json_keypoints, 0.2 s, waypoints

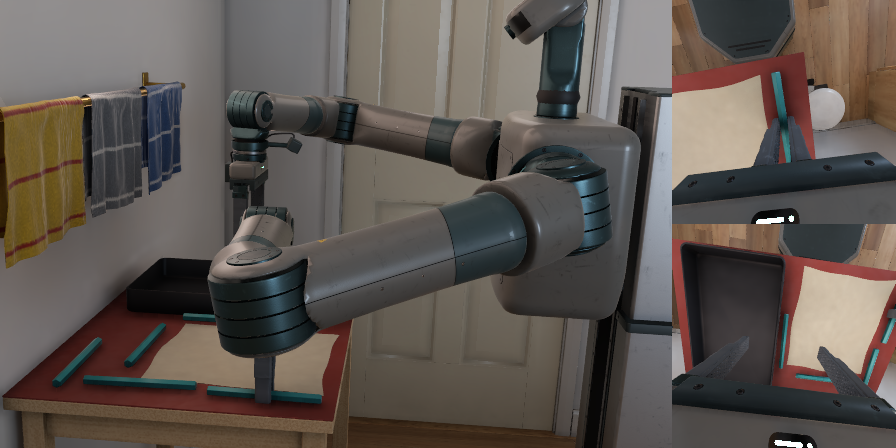R 580 -165 162, 0 0 -100, 0 100 0, 128. L 483 152 13, 0 0 -100, 0 100 0, 15. Base. Camera 272 1220 539, 10 -97 -23, -99 -11 3
{"right": {"points": [580.5, -164.8, 282.3, 580.1, -239.0, 162.4, 579.8, -91.0, 162.2]}, "left": {"points": [483.2, 152.3, 133.2, 483.3, 169.9, 13.3, 483.4, 135.1, 13.2]}, "base": [0.0, 0.0, 0.000]}

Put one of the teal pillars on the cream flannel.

{"right": {"points": [580.4, -164.7, 282.3, 580.1, -238.9, 162.5, 579.8, -90.9, 162.2]}, "left": {"points": [483.6, 150.9, 152.0, 483.8, 166.1, 32.0, 483.4, 136.1, 32.0]}, "base": [0.2, -0.1, 0.000]}
